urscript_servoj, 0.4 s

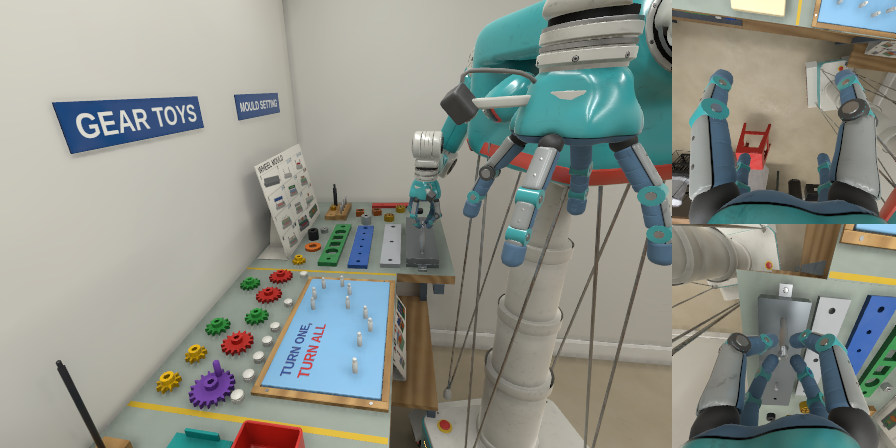R joints 12 25 -49 129 27 -115 119, 237 -156 125, 1 -3 -100, 59 -81 3, 24, tips 0 -18 123, 18 0 122, 0 19 123, -18 0 123. L joints 26 99 -22 129 -81 86 -11, 311 413 355, 1 0 -100, 60 -80 0, 126, tips 0 73 123, 73 0 123, 0 -73 123, -73 0 123. Torso joints 606. Base. Camera 511 669 477, -3 -93 -37, -100 6 -7
servoj([0.2123, 0.4429, -0.8625, 2.2578, 0.4660, -2.0127, 2.0785]) # right
rq_move(207) # right
set_thumb([0.000, -0.018, 0.123]) # right
set_index([0.018, 0.000, 0.122]) # right
set_middle([0.000, 0.019, 0.123]) # right
set_ring([-0.018, 0.000, 0.123]) # right
servoj([0.4534, 1.7273, -0.3761, 2.2520, -1.4069, 1.5057, -0.1858]) # left
rq_move(0) # left
set_thumb([0.000, 0.073, 0.123]) # left
set_index([0.073, 0.000, 0.123]) # left
set_middle([0.000, -0.073, 0.123]) # left
set_ring([-0.073, 0.000, 0.123]) # left
set_torso([0.606])
set_base([0.000, 0.000, 0.0000])

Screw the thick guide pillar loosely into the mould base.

servoj([0.4721, 0.7973, -0.9367, 2.3706, 0.8607, -1.8299, 1.8463]) # right
rq_move(201) # right
set_thumb([0.000, -0.020, 0.123]) # right
set_index([0.020, 0.000, 0.122]) # right
set_middle([0.000, 0.020, 0.123]) # right
set_ring([-0.020, 0.000, 0.123]) # right
servoj([0.4520, 1.7289, -0.3758, 2.2527, -1.4067, 1.5040, -0.1860]) # left
set_base([0.000, 0.000, 0.0003])
